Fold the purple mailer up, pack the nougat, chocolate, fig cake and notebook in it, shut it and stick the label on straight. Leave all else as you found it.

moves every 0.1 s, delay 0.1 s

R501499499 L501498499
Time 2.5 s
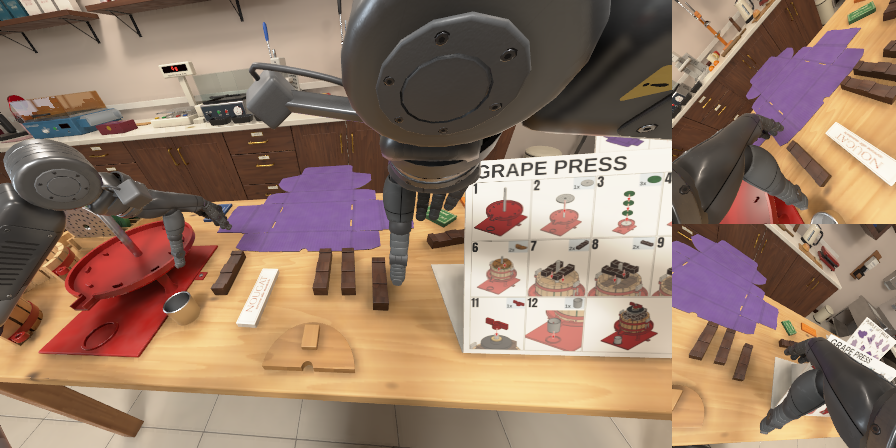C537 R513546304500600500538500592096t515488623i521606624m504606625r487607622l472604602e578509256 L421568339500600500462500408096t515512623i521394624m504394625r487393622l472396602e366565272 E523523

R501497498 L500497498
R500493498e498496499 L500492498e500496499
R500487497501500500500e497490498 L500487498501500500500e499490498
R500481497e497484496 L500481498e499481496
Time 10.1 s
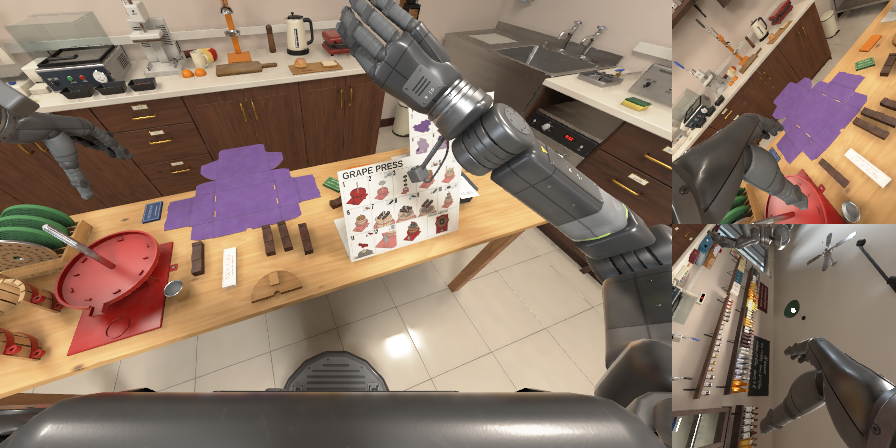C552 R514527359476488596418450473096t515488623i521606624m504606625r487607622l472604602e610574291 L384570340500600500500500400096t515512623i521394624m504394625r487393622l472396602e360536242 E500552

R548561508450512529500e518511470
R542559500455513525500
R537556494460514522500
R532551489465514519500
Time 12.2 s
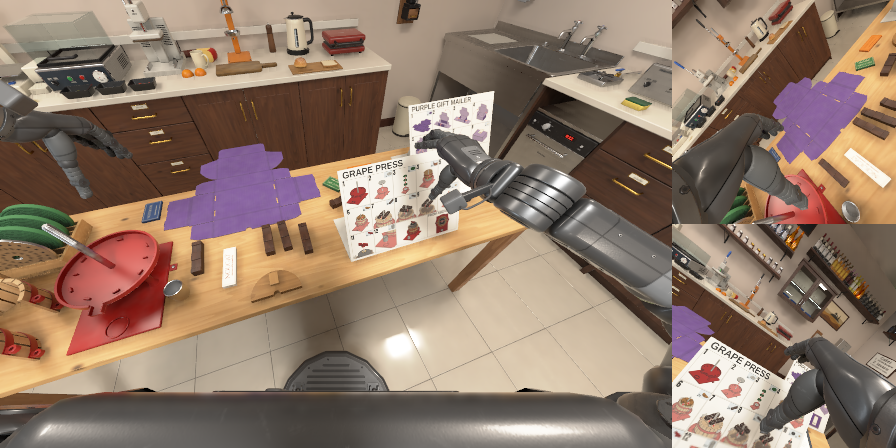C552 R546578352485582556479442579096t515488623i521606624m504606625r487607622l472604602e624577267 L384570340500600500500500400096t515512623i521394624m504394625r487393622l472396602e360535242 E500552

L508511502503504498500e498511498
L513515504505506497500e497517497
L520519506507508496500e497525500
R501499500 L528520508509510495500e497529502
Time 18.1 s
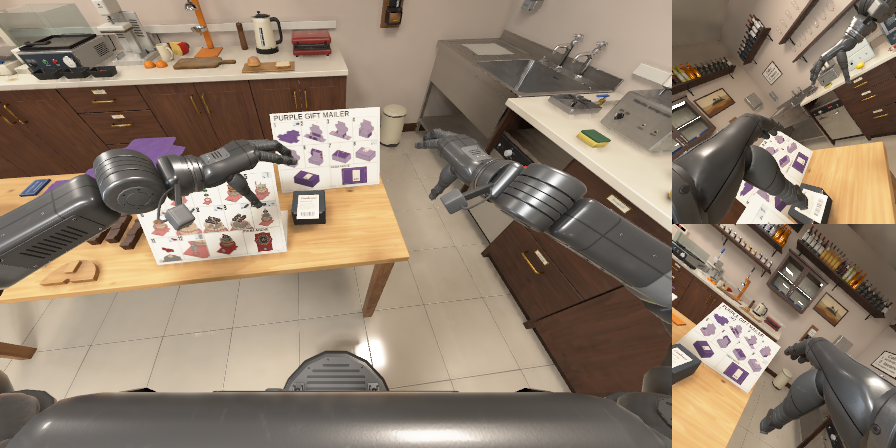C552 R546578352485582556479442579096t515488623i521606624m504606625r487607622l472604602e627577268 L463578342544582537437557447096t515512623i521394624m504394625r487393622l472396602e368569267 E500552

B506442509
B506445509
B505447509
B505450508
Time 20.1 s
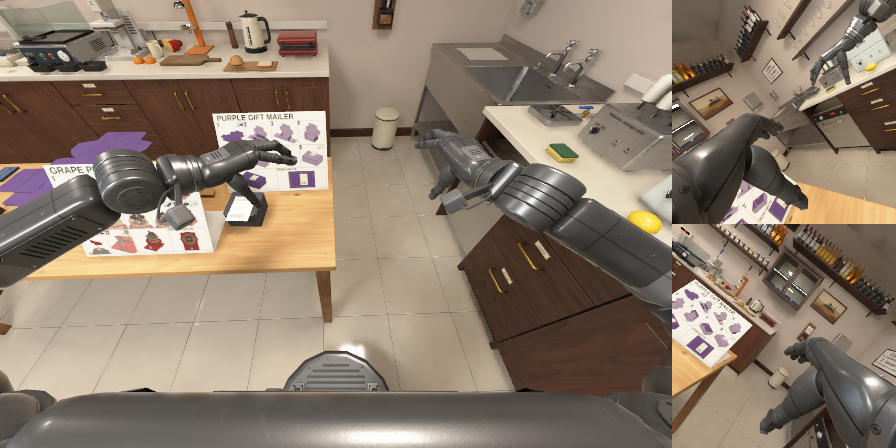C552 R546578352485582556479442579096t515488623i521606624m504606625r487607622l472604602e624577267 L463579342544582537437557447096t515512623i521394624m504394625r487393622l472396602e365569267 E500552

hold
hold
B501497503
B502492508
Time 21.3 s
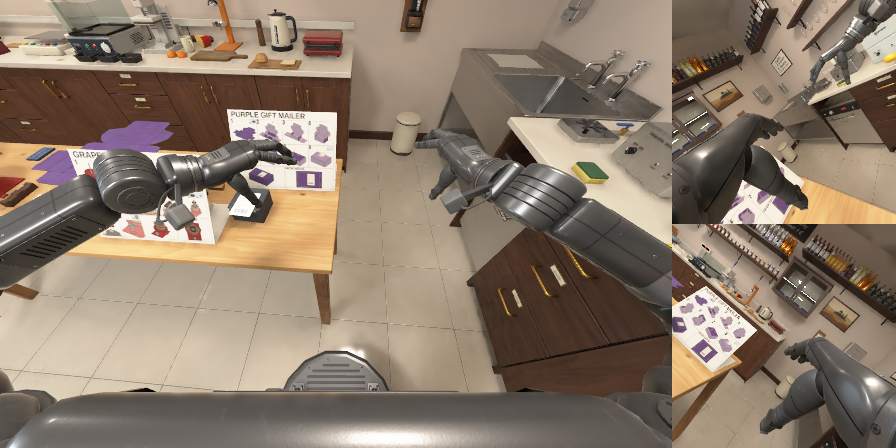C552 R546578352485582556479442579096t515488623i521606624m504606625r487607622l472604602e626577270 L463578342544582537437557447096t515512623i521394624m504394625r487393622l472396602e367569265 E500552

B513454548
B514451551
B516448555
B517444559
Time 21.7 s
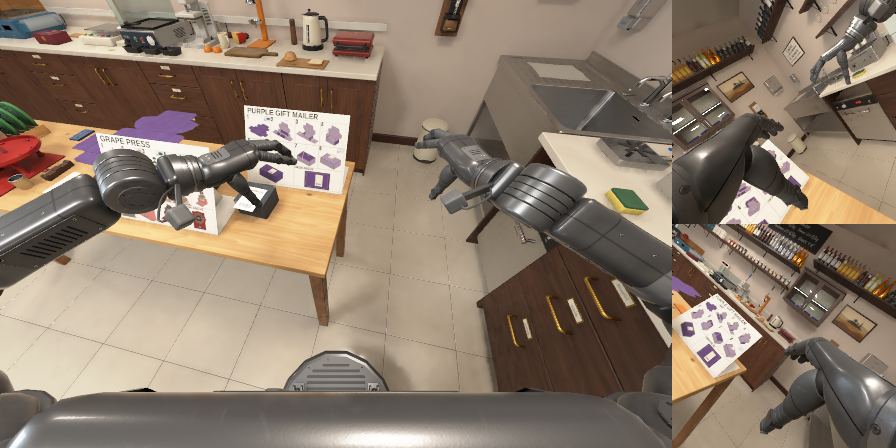C552 R546578352485582556479442579096t515488623i521606624m504606625r487607622l472604602e626577271 L463578342544582537437557447096t515512623i521394624m504394625r487393622l472396602e368569265 E500552

B518442562
B519440564
B520438566
B520436568
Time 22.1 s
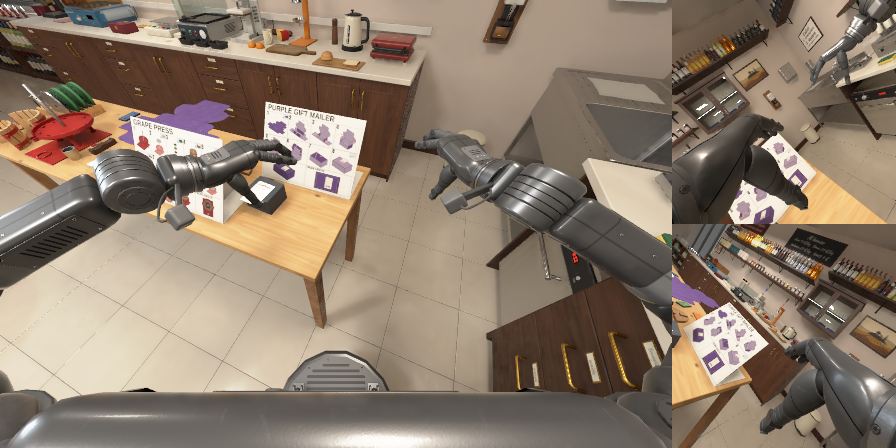C552 R546578352485582556479442579096t515488623i521606624m504606625r487607622l472604602e626577272 L463578342544582537437557447096t515512623i521394624m504394625r487393622l472396602e368569265 E500552

B521434570
B522433571
B522431573
B522431574
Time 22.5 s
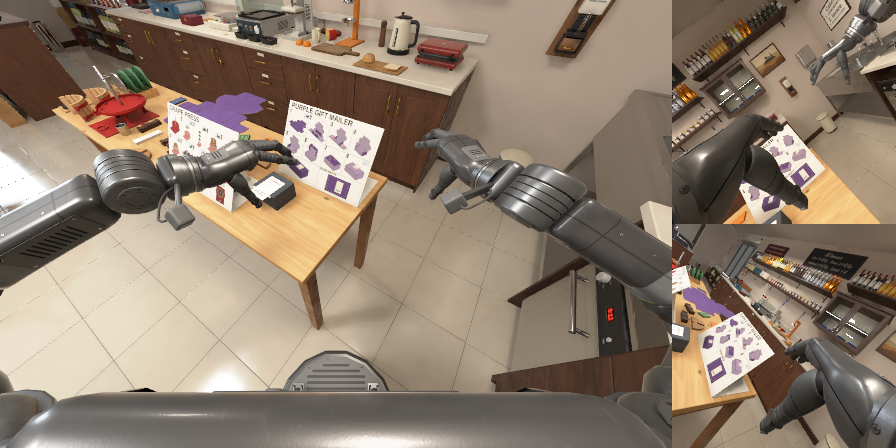C552 R546578352485582556479442579096t515488623i521606624m504606625r487607622l472604602e627577272 L463578342544582537437557447096t515512623i521394624m504394625r487393622l472396602e368569265 E500552

B522431574
B523430574
B523430574
B522431574
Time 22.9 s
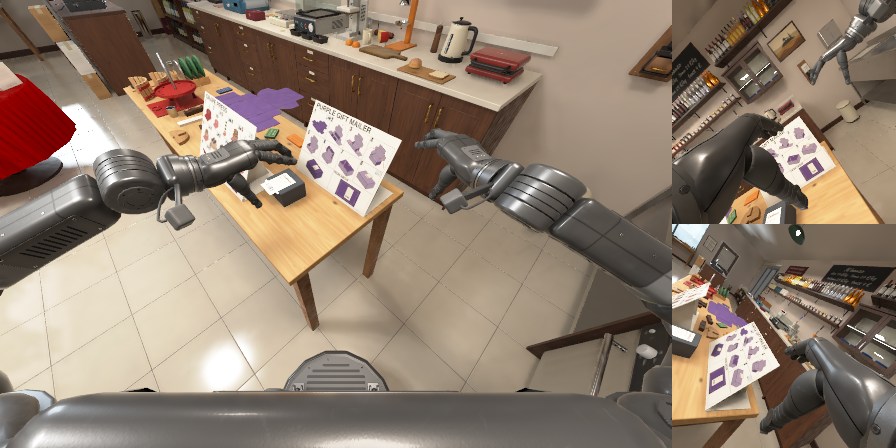C552 R546578352485582556479442579096t515488623i521606624m504606625r487607622l472604602e626577272 L463578342544582537437557447096t515512623i521394624m504394625r487393622l472396602e368569265 E500552

B522431574
B521433571
B521434570
B520436568
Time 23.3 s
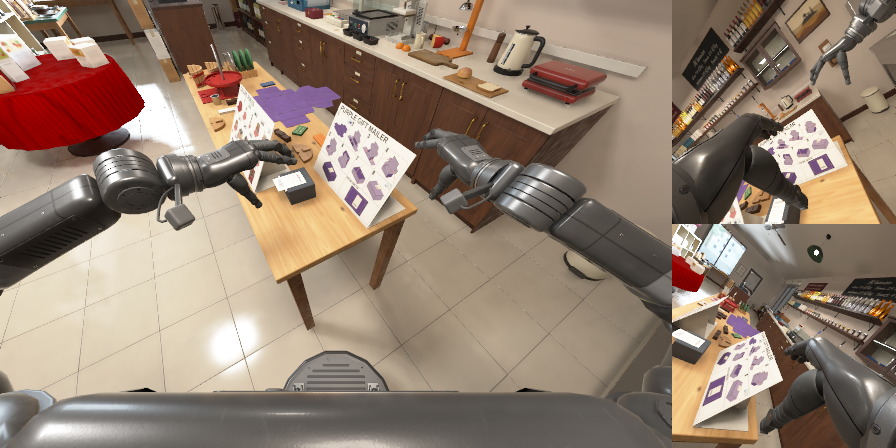C552 R546578352485582556479442579096t515488623i521606624m504606625r487607622l472604602e626577272 L463578342544582537437557447096t515512623i521394624m504394625r487393622l472396602e367569265 E500552

B520438566
B519440564
B518442561
B517445558
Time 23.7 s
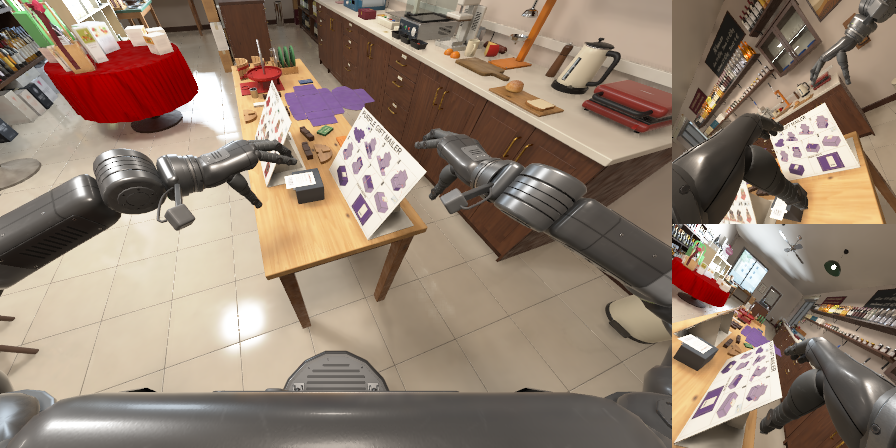C552 R546578352485582556479442579096t515488623i521606624m504606625r487607622l472604602e623577267 L463578342544582537437557447096t515512623i521394624m504394625r487393622l472396602e365569267 E500552

B516449554
B515451552
B513455548
B512458544
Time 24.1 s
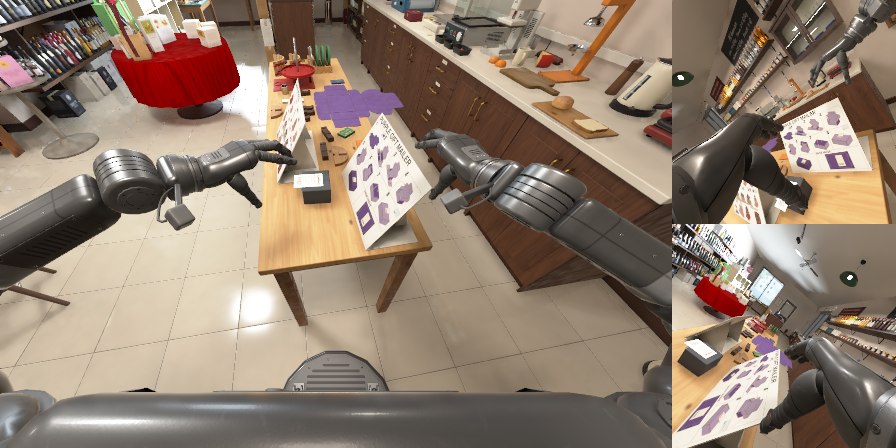C552 R546578352485582556479442579096t515488623i521606624m504606625r487607622l472604602e623577267 L463578342544582537437557447096t515512623i521394624m504394625r487393622l472396602e365569267 E500552

B511463540
B510466536
B508471531
B507474526
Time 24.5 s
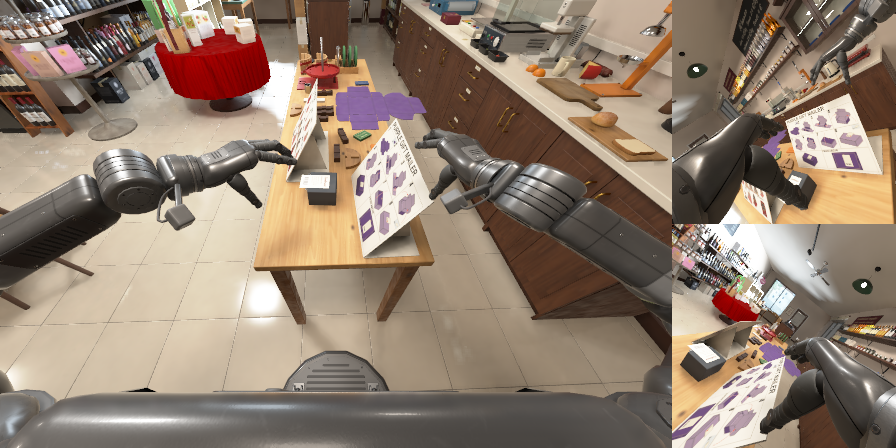C552 R546578352485582556479442579096t515488623i521606624m504606625r487607622l472604602e624577269 L463578342544582537437557447096t515512623i521394624m504394625r487393622l472396602e366569265 E500552

B506479522
B504484517
B503489513
B502493507
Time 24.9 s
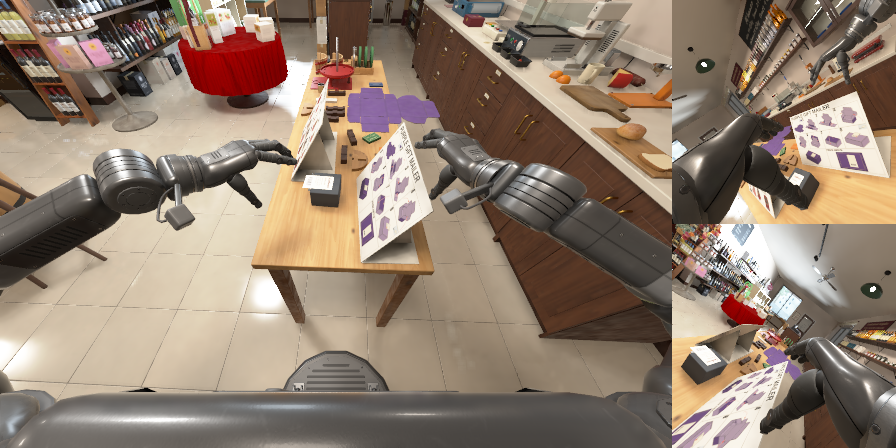C552 R546578352485582556479442579096t515488623i521606624m504606625r487607622l472604602e623577267 L463578342544582537437557447096t515512623i521394624m504394625r487393622l472396602e364569266 E500552

hold
hold
hold
hold
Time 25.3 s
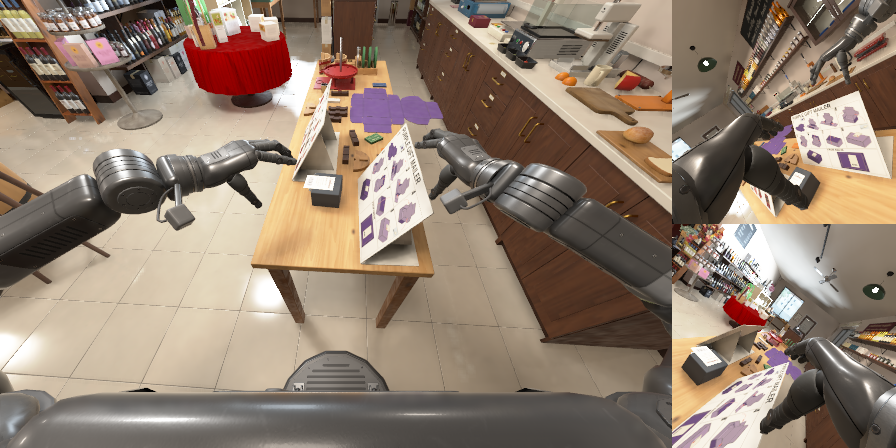C552 R546578352485582556479442579096t515488623i521606624m504606625r487607622l472604602e624577267 L463579342544582537437557447096t515512623i521394624m504394625r487393622l472396602e365569267 E500552

hold
hold
hold
B499497503
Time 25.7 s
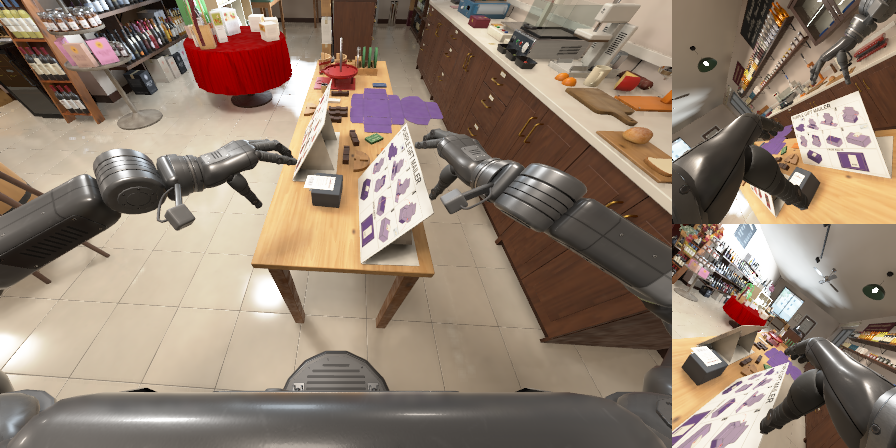C552 R546578352485582556479442579096t515488623i521606624m504606625r487607622l472604602e624577267 L463578342544582537437557447096t515512623i521394624m504394625r487393622l472396602e365569267 E500552

B498493507
B497488513
B495483518
B494477523
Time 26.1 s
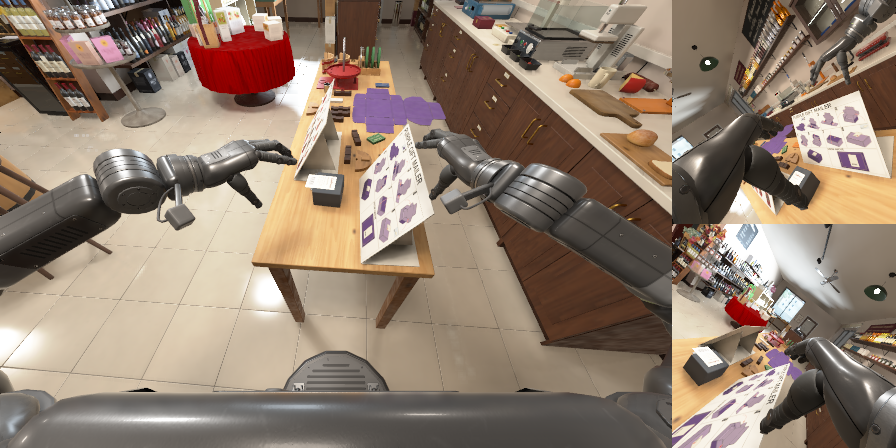C552 R546578352485582556479443579096t515488623i521606624m504606625r487607622l472604602e625577267 L463579342544582537437557447096t515512623i521394624m504394625r487393622l472396602e367569265 E500552

B493472528
B492468533
B491464537
B490460541
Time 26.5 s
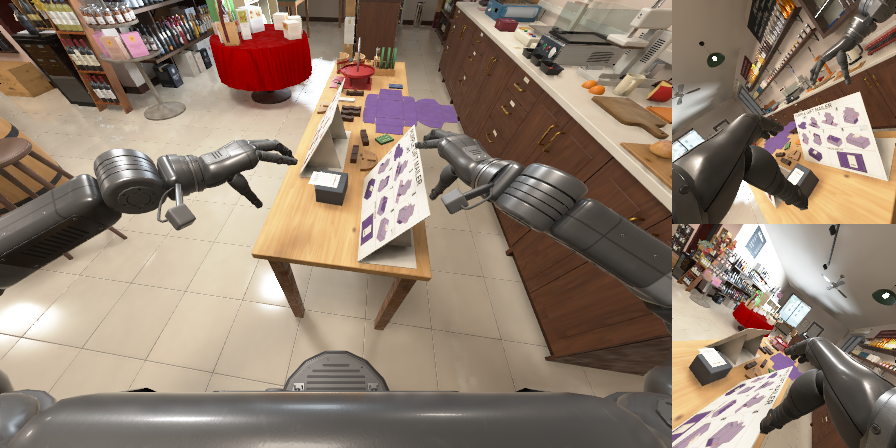C552 R546578352485582556479443579096t515488623i521606624m504606625r487607622l472604602e624577267 L463579342544582537437557447096t515512623i521394624m504394625r487393622l472396602e366569267 E500552

B489455546
B488451550
B488448553
B488444557
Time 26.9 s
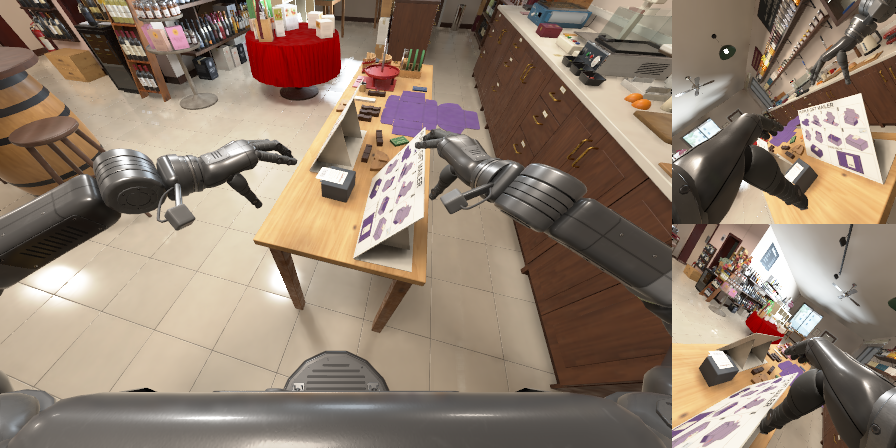C552 R546578352485582556479442579096t515488623i521606624m504606625r487607622l472604602e625577267 L463579342544582537437557447096t515512623i521394624m504394625r487393622l472396602e366569267 E500552

B487441560
B486439563
B486436565
B486434568
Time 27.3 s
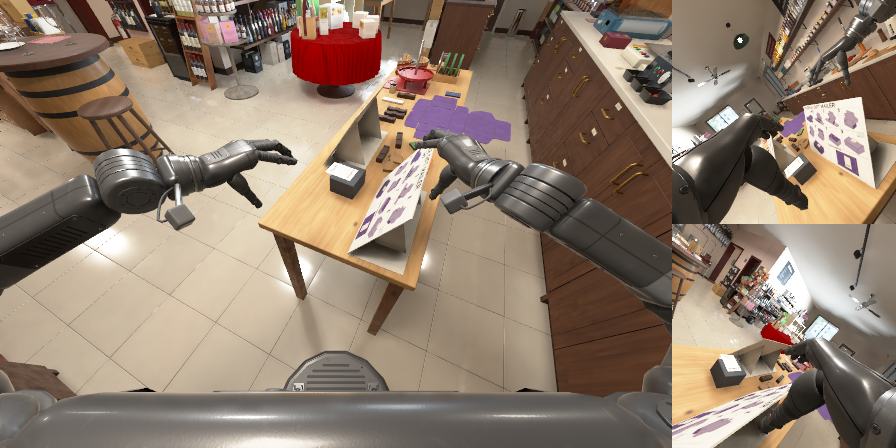C552 R546578352485582556479442579096t515488623i521606624m504606625r487607622l472604602e627577270 L463578342544582537437557447096t515512623i521394624m504394625r487393622l472396602e368569263 E500552

B485432569
B485431571
B485429572
B485428573
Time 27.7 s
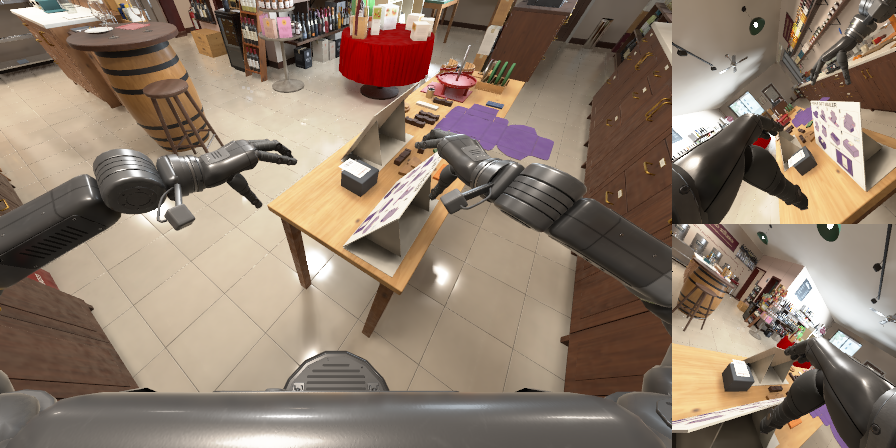C552 R546578352485582556479442579096t515488623i521606624m504606625r487607622l472604602e627577270 L463578342544582537437557447096t515512623i521394624m504394625r487393622l472396602e369569262 E500552

B484428572
B484428573
B485429573
B485430572
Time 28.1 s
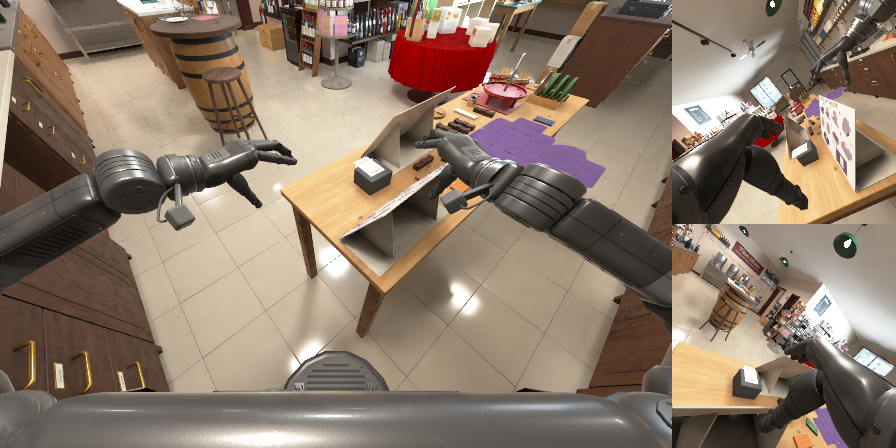C552 R546578352485582556479442579096t515488623i521606624m504606625r487607622l472604602e626577270 L463578342544582537437557447096t515512623i521394624m504394625r487393622l472396602e368569263 E500552

B485430572
B485432570
B486433568
B486436565
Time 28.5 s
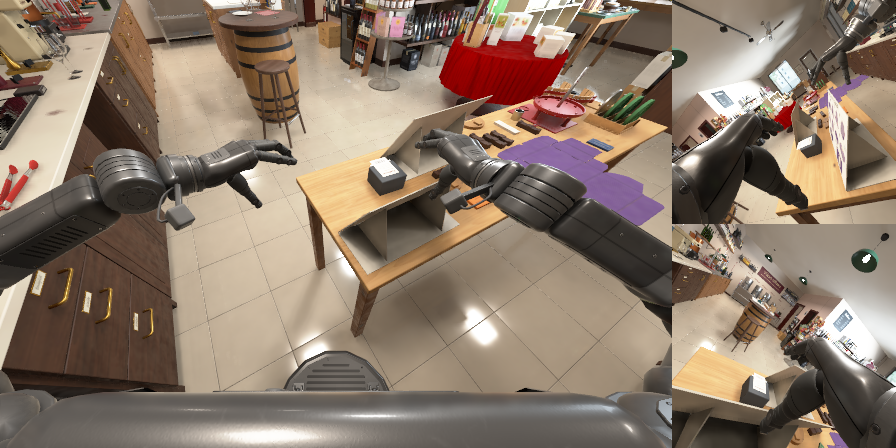C552 R546578352485582556479442579096t515488623i521606624m504606625r487607622l472604602e624577267 L463578342544582537437557447096t515512623i521394624m504394625r487393622l472396602e365569267 E500552

B486438563
B486441561
B487444557
B488447554
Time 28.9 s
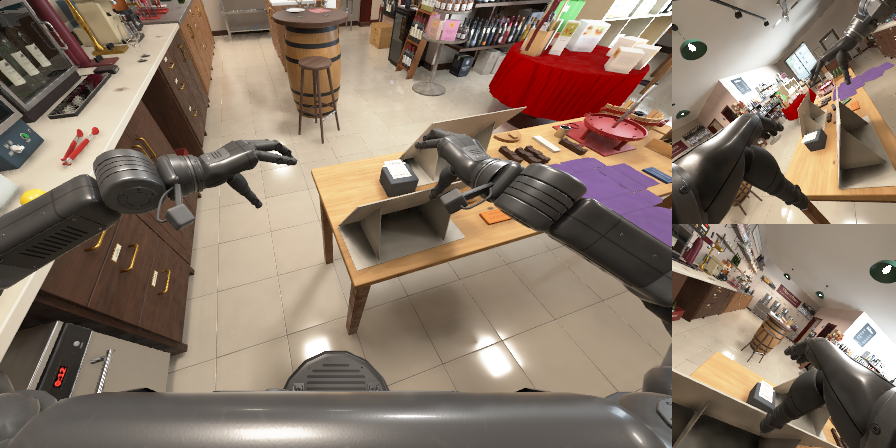C552 R546578352485582556479442579096t515488623i521606624m504606625r487607622l472604602e623577268 L463578342544582537437557447096t515512623i521394624m504394625r487393622l472396602e365569267 E500552

B489451550
B489455546
B490458543
B491463538
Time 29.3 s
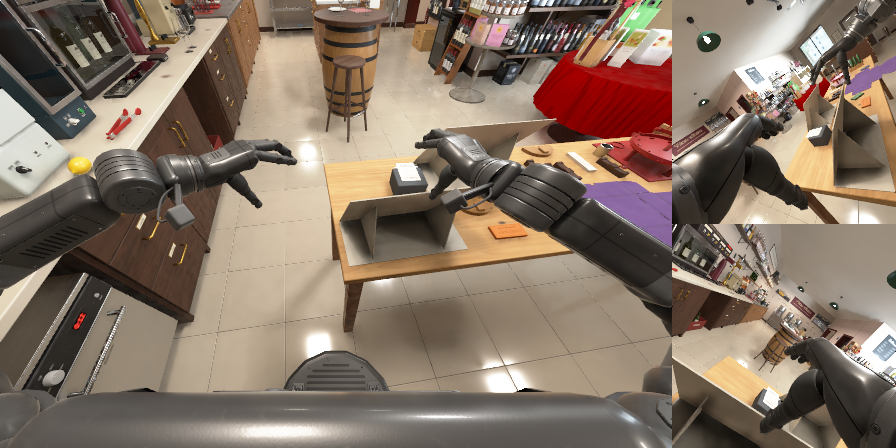C552 R546578352485582556479442579096t515488623i521606624m504606625r487607622l472604602e623577267 L463578342544582537437557447096t515512623i521394624m504394625r487393622l472396602e365569267 E500552

B492468533
B493473528
B494476524
B495481519
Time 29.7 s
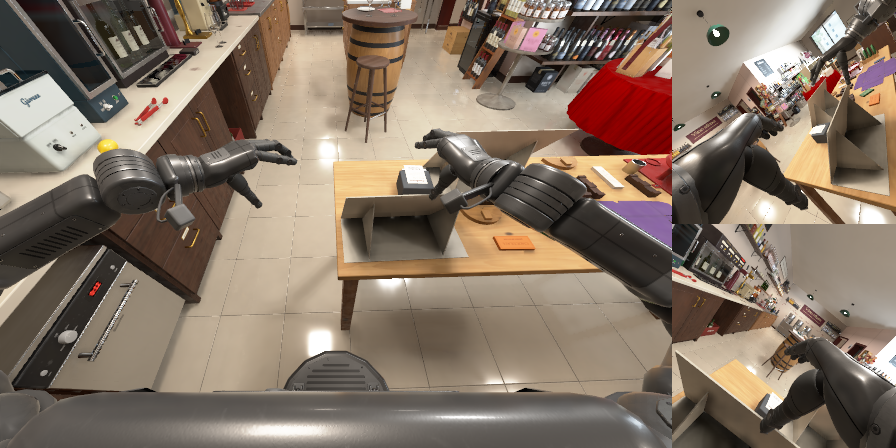C552 R546578352485582556479442579096t515488623i521606624m504606625r487607622l472604602e624577268 L463578342544582537437557447096t515512623i521394624m504394625r487393622l472396602e365569265 E500552

B496487514
B498492509
hold
hold
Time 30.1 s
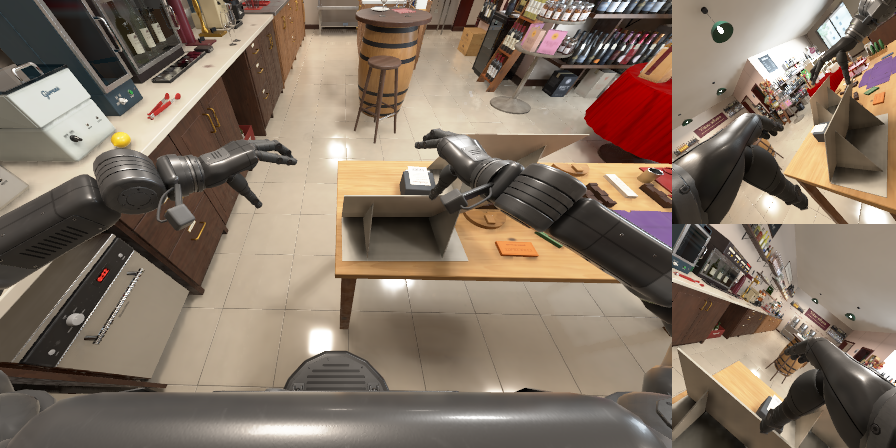C552 R546578352485582556479442579096t515488623i521606624m504606625r487607622l472604602e623577268 L463578342544582537437557447096t515512623i521394624m504394625r487393622l472396602e364569267 E500552

hold
hold
hold
hold
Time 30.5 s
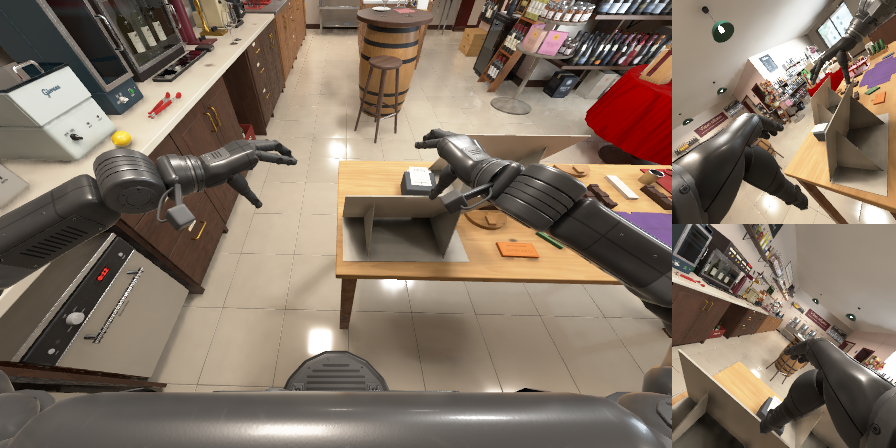C552 R546578352485582556479442579096t515488623i521606624m504606625r487607622l472604602e624577267 L463579342544582537437557447096t515512623i521394624m504394625r487393622l472396602e365569266 E500552

hold
B500497500
B500493500
B500488500
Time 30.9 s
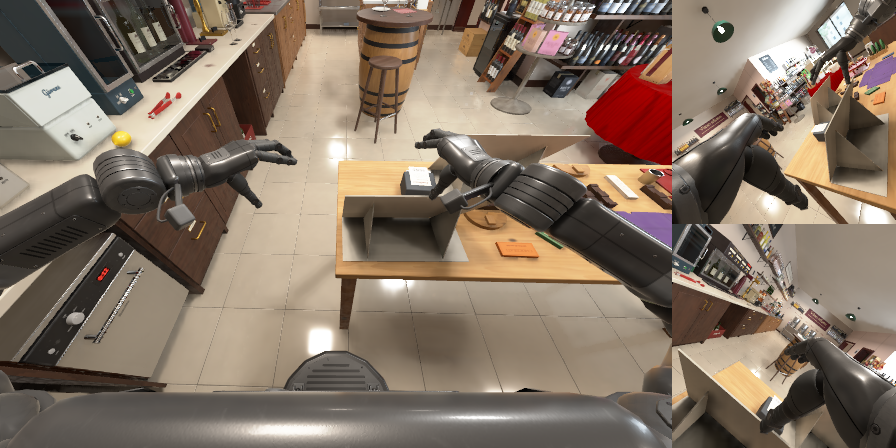C552 R546578352485582556479442579096t515488623i521606624m504606625r487607622l472604602e625577267 L463579342544582537437557447096t515512623i521394624m504394625r487393622l472396602e366569267 E500552

B501484500
B501480501
B501476501
B500472501
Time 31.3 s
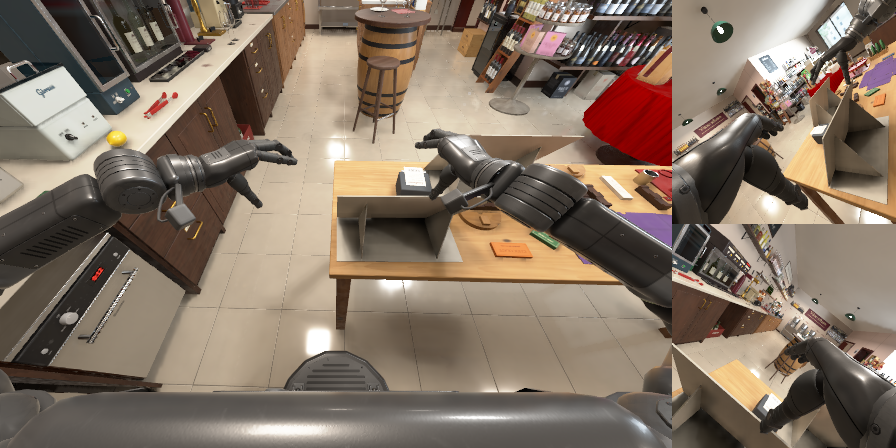C552 R546578352485582556479442579096t515488623i521606624m504606625r487607622l472604602e625577267 L463579342544582537437557447096t515512623i521394624m504394625r487393622l472396602e367569267 E500552

B501468500
B501465500
B501462500
B501459501
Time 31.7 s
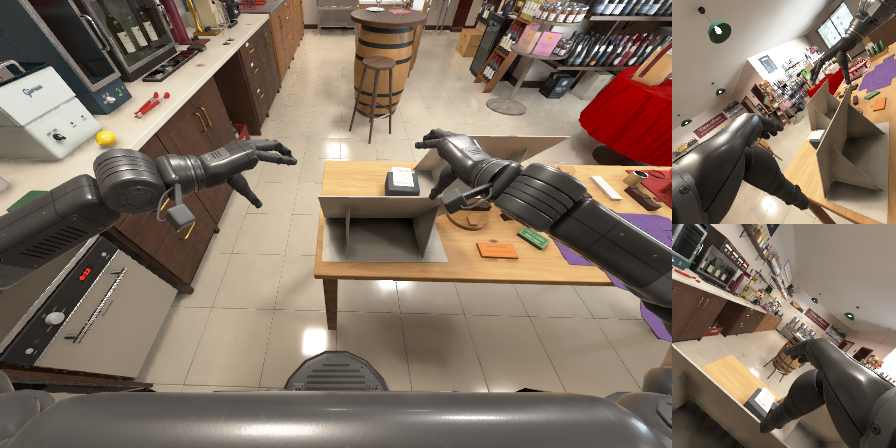C552 R546578352485582556479442579096t515488623i521606624m504606625r487607622l472604602e626577267 L463579342544582537437557447096t515512623i521394624m504394625r487393622l472396602e368569267 E500552

B501455501
B501451501
B501448501
B501446501
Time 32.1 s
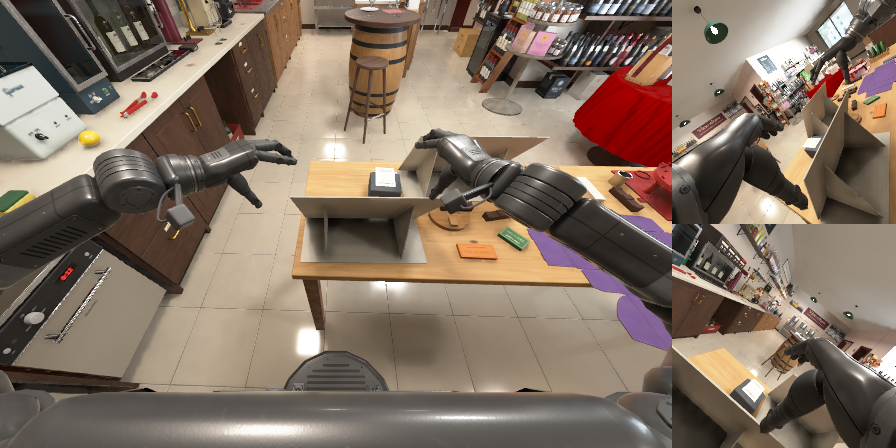C552 R546578352485582556479443579096t515488623i521606624m504606625r487607622l472604602e624577267 L463579342544582537437557447096t515512623i521394624m504394625r487393622l472396602e366569267 E500552

B502443501
B502441501
B502439501
B501437501
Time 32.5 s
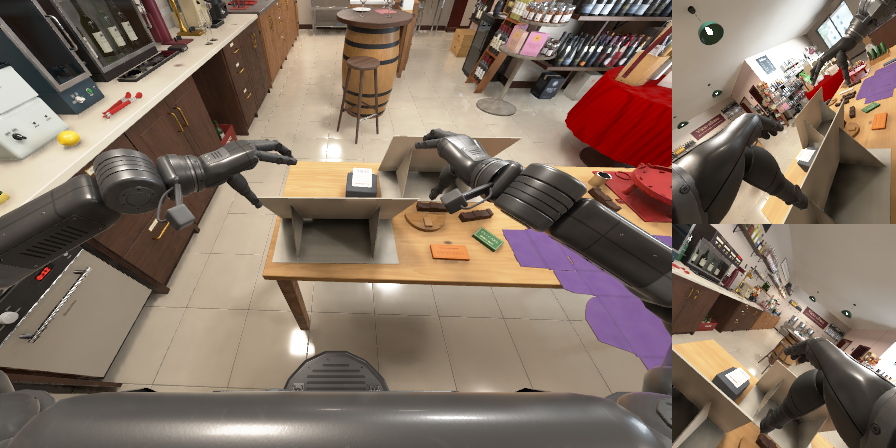C552 R546578352485582556479442579096t515488623i521606624m504606625r487607622l472604602e627577267 L463579342544582537437557447096t515512623i521394624m504394625r487393622l472396602e369569267 E500552

B502435501
B502432501
B502432501
B501431501
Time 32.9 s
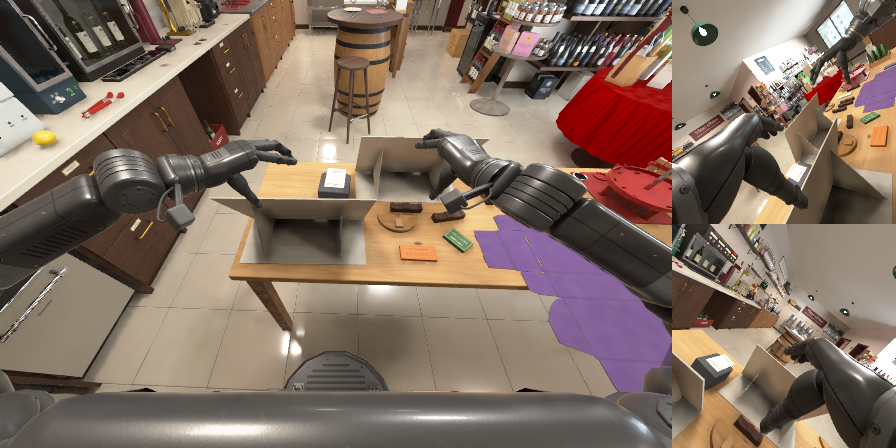C552 R546578352485582556479442579096t515488623i521606624m504606625r487607622l472604602e628577267 L463579342544582537437557447096t515512623i521394624m504394625r487393622l472396602e369569267 E500552

B502430502
B502429502
B502428501
B501429501
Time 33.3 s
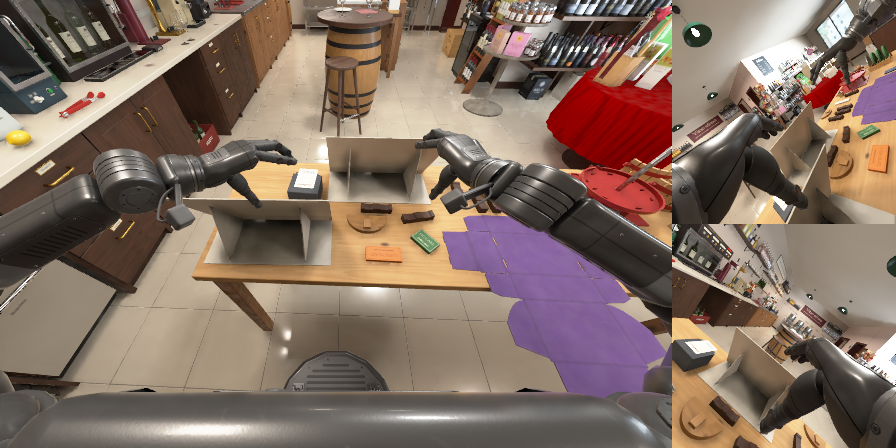C552 R546578352485582556479442579096t515488623i521606624m504606625r487607622l472604602e628577267 L463579342544582537437557447096t515512623i521394624m504394625r487393622l472396602e369569267 E500552

B502429501
B502429501
B502429501
B502430501
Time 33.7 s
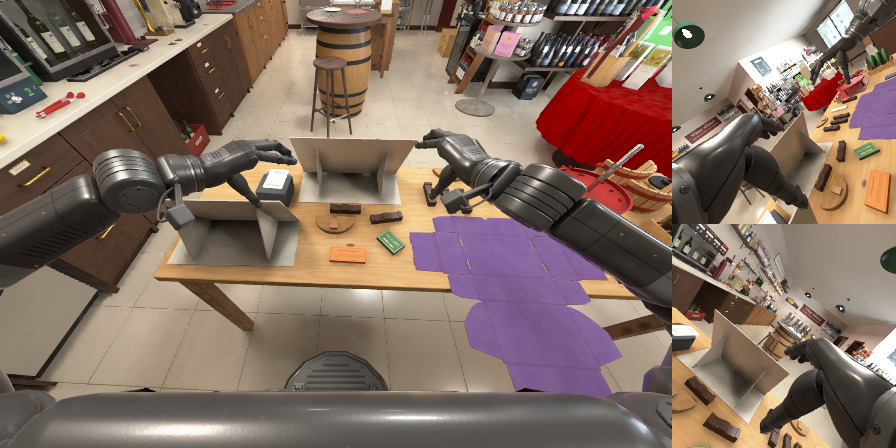C552 R546578352485582556479442579096t515488623i521606624m504606625r487607622l472604602e624577267 L463578342544582537437557447096t515512623i521394624m504394625r487393622l472396602e365569267 E500552

B502431501
B502432501
B502434502
B501436502
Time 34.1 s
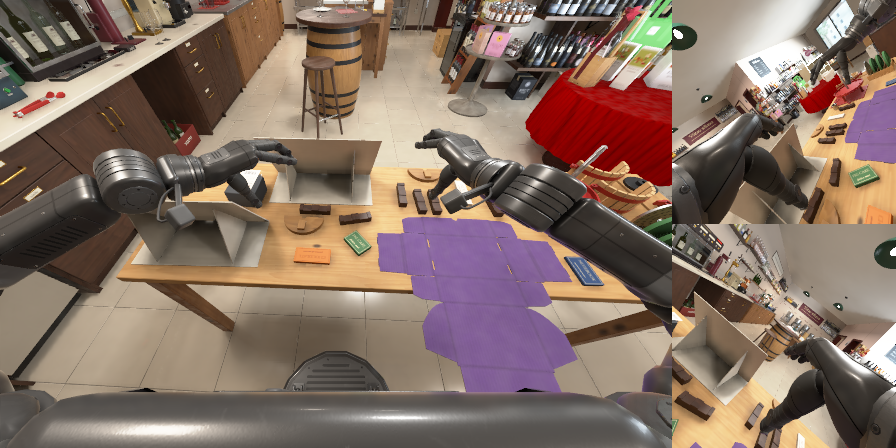C552 R546578352485582556479442579096t515488623i521606624m504606625r487607622l472604602e627577267 L463578342544582537437557447096t515512623i521394624m504394625r487393622l472396602e368569267 E500552

B501437501
B501439501
B502441501
B502445501
